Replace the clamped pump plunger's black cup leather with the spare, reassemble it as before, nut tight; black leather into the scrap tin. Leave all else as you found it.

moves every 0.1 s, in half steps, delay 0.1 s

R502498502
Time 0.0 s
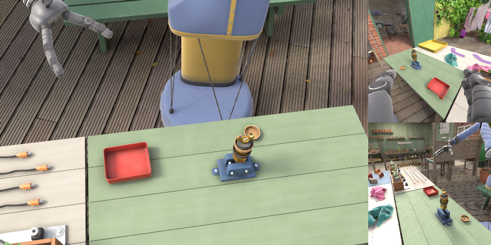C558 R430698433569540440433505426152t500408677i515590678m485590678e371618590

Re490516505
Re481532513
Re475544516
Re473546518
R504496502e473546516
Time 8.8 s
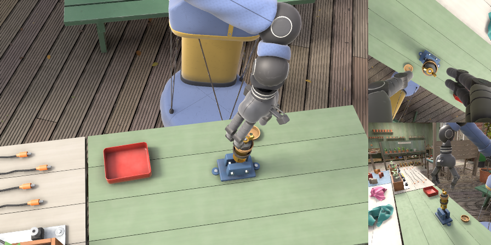C558 R548722384500600500423500437078t500449677i515549678m485549678e457614443

R496500502
R486502501
R468506500
R454510497
R446514496
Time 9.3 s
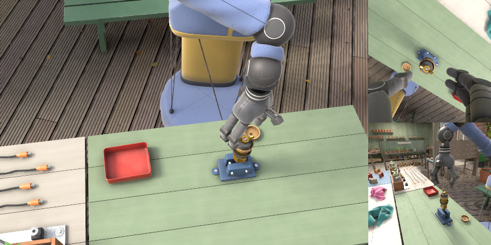C558 R542724383500600500423500437078t500449677i515549678m485549678e452614444

R450520497
R466528500
R484536501
R496532502
R500522500
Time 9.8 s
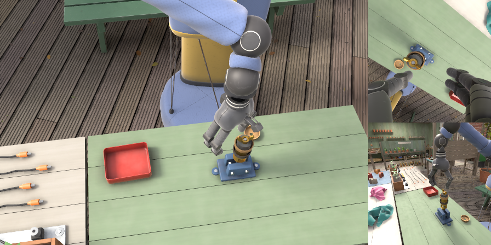C558 R534732382500600500423500437078t500449677i515549678m485549678e445619443

R494508494
R485500485
R486496475
R494498470
R509498463
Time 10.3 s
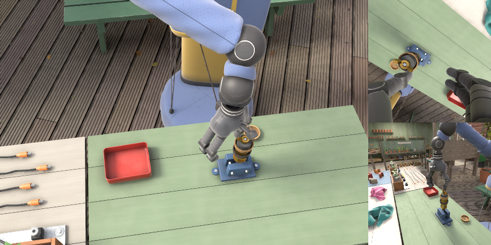C558 R531733376500600500423500436079t500447677i515549678m485549678e445620441

R525498460t500502500e541506485
R550498471e555504484
R569496495
R562494534
R534496564
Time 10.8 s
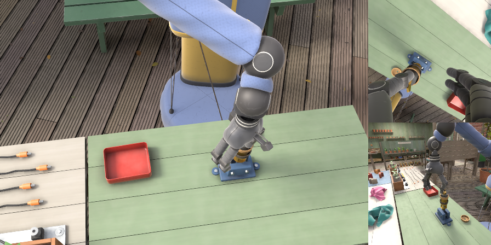C558 R543733375499600500423500437075t500452677i515549678m485549678e456620439

R489496569t500497500
R452496551t500497500
R435496510t500498500
R440498470
R476500440
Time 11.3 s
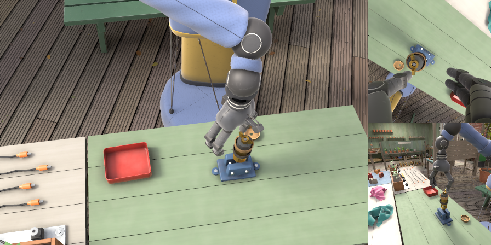C558 R532732380500600500423500437080t500446677i515549678m485549678e444619442

R515500435
R553498458t500503500
R571496491
R562494534
R534494564
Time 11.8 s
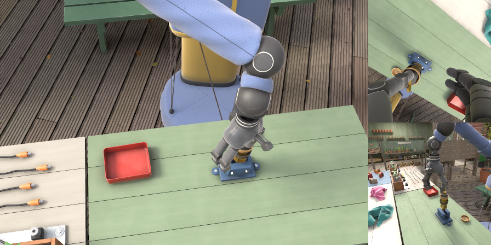C558 R542733373500600501423500437075t500451677i515549678m485549678e455621438

R489494569t500497500e459490515
R452496551e440492520
R435498510t500498500e445500514
R442500470
R476498440
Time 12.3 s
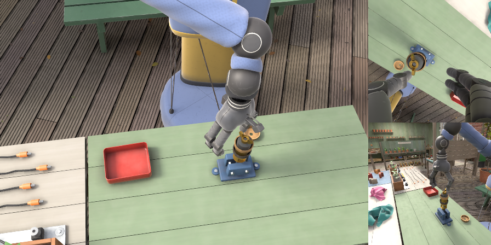C558 R532732380500600500423500437080t500446677i515549678m485549678e444619442

R515498435
R553498458t500503500
R571496491
R562494534
R534494564
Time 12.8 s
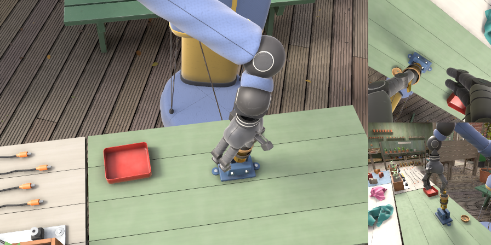C558 R542732373500600501423500437075t500451677i515549678m485549678e455620438

R489496569
R452496551t500497500
R435498510
R442498470
R476500440e511508491
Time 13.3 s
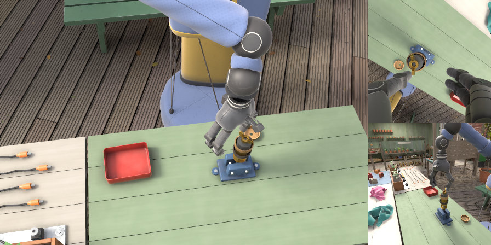C558 R531732379500600500423500437080t500446677i515549678m485549678e444620442

R515498435e547508481
R553496458t500503500e566508479
R569496485t500503500e562508480
R552496504e539504489
Rt500499500
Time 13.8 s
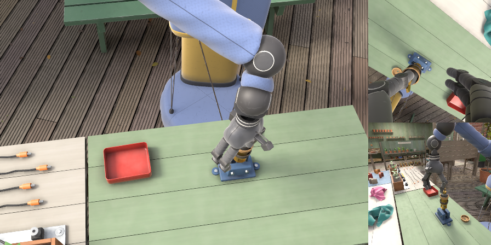C558 R542732371500600500423500436075t500451676i515549678m485549678e456620438

Rt500498500
Rt500497500
R506498506
R514498533t500497500
R516496561
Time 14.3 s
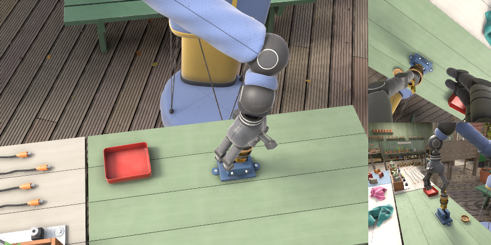C558 R542732374500600500423500437076t500451676i515549678m485549678e456620439

R489496569
R454496551t500497500
R435498510
R440500470
R474500444t500502500
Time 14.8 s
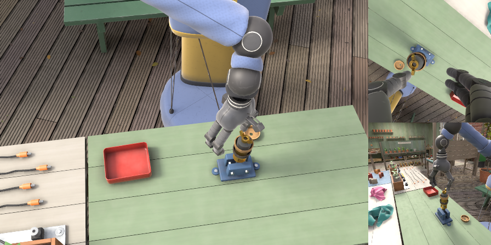C558 R532731381500600500423500437082t500445676i515549678m485549678e444619442

R508500438
R539498457t500504500
R548494479
R530488496
R506480502
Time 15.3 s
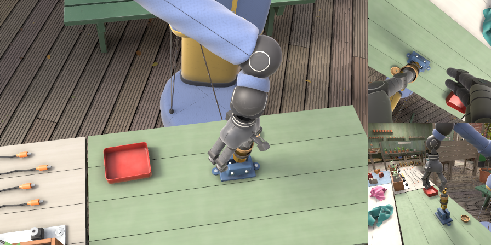C558 R538731371500600501423500437078t500449676i515549678m485549678e454621439

R496468504
R500460506496500498500
R507468517490500495500
R510482529484500493500
R511496539478500492500e442496520
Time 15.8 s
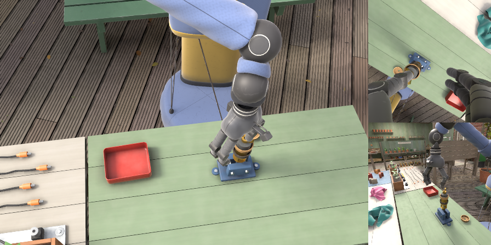C558 R539724374503600492423498437078t500449676i515549678m485549678e448617443

R515502547473500490500e434498521
R516506553469500488500e430502521
R518508557467500486500e432506519
R516512555467500484500e441510518
R517514549467500484500
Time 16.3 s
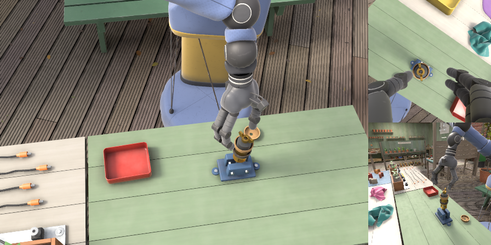C558 R542727387515592463422488439077t500449676i515549678m485549678e432616449

R513522539469500486500
R510530529469500486500
R509540519467500486500
R505546510467500486500
R504544504471500488500
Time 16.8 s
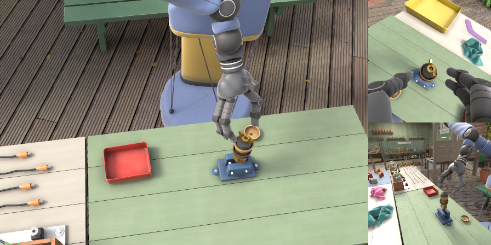C558 R545736392525575439420481444077t500449676i515549678m485549678e426622447

R502540502473500488500
R502532502479500490500e494538476
R502524502484498493500e495530484
R504512500490500497500e495522488
R504506502494500500500e495518492
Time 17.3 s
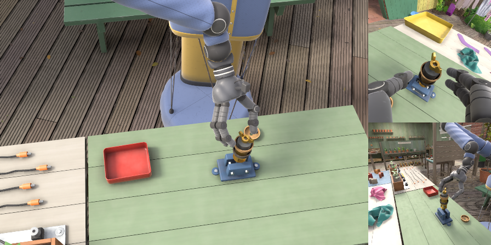C558 R545743391530564429418478447077t500449676i515549678m485549678e427629442

R504500502498500500500e492510495
R502498502e490506499
hold
hold
hold
